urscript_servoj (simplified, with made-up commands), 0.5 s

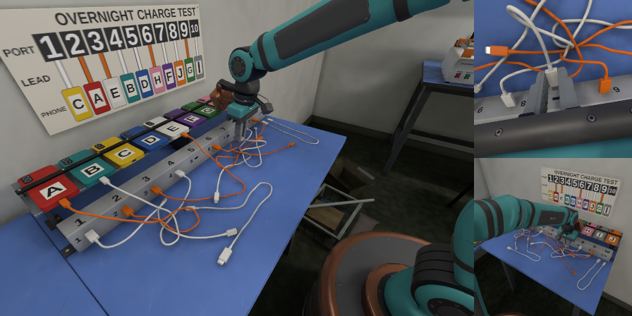R joints 38 3 114 2 56 -9, 548 -369 52, 11 -5 -99, 50 87 2, 15. Camera 526 227 403, 4 -80 -59, -100 -4 -2
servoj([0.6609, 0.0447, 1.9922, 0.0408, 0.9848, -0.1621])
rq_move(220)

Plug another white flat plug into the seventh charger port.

servoj([0.6587, 0.0843, 1.9668, 0.0243, 0.9660, -0.0957])
rq_move(255)
